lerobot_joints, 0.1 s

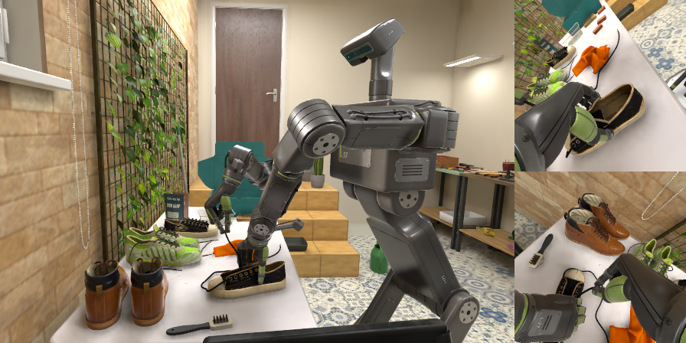R joints 46 30 -52 110 39 -93 71, 470 -90 170, -20 25 -95, 95 -17 -25, 0, tips 15 38 126, 17 52 126, 7 44 66, -10 42 58, -21 41 53. L joints 93 9 -141 94 -30 5 113, 383 -33 48, 1 -1 -100, 3 100 -1, 58, tips 16 -10 125, 21 -83 126, 4 -84 126, -13 -84 121, -27 -78 109. Torso joints 452. Base. Camera 643 811 467, -29 -95 -13, -96 29 2
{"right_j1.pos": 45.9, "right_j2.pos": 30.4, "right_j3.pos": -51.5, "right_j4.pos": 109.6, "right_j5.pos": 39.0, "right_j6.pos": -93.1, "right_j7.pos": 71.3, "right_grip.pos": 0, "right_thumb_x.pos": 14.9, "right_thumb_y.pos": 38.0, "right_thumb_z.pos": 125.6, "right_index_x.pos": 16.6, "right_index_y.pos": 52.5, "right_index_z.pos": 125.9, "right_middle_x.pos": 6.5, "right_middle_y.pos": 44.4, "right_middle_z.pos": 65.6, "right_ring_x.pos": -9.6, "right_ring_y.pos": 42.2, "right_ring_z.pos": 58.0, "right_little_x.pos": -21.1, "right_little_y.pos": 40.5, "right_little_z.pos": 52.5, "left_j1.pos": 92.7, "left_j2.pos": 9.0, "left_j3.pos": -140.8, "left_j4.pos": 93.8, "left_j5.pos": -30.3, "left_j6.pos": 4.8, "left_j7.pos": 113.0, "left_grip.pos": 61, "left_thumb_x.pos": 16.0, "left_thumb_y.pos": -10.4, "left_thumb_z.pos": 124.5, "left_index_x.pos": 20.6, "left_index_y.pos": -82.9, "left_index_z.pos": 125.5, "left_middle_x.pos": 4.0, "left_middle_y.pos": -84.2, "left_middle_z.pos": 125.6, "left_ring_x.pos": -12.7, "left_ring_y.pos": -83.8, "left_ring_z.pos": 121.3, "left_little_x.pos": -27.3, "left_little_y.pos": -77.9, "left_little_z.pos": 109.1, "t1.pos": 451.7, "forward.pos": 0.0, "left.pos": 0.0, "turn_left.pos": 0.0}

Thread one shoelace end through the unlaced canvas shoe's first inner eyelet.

{"right_j1.pos": 45.7, "right_j2.pos": 32.7, "right_j3.pos": -50.5, "right_j4.pos": 111.8, "right_j5.pos": 39.6, "right_j6.pos": -93.4, "right_j7.pos": 70.8, "right_grip.pos": 0, "right_thumb_x.pos": 15.9, "right_thumb_y.pos": 50.0, "right_thumb_z.pos": 121.8, "right_index_x.pos": 18.5, "right_index_y.pos": 42.2, "right_index_z.pos": 122.7, "right_middle_x.pos": 6.5, "right_middle_y.pos": 44.4, "right_middle_z.pos": 65.5, "right_ring_x.pos": -9.7, "right_ring_y.pos": 42.3, "right_ring_z.pos": 57.9, "right_little_x.pos": -20.8, "right_little_y.pos": 40.6, "right_little_z.pos": 52.4, "left_j1.pos": 92.7, "left_j2.pos": 8.9, "left_j3.pos": -140.9, "left_j4.pos": 93.8, "left_j5.pos": -30.3, "left_j6.pos": 4.8, "left_j7.pos": 113.0, "left_grip.pos": 45, "left_thumb_x.pos": 17.5, "left_thumb_y.pos": -42.6, "left_thumb_z.pos": 118.4, "left_index_x.pos": 20.1, "left_index_y.pos": -64.1, "left_index_z.pos": 123.4, "left_middle_x.pos": 4.6, "left_middle_y.pos": -73.5, "left_middle_z.pos": 124.2, "left_ring_x.pos": -12.3, "left_ring_y.pos": -80.9, "left_ring_z.pos": 120.9, "left_little_x.pos": -27.2, "left_little_y.pos": -77.3, "left_little_z.pos": 109.1, "t1.pos": 451.7, "forward.pos": -0.2, "left.pos": -0.1, "turn_left.pos": 0.0}
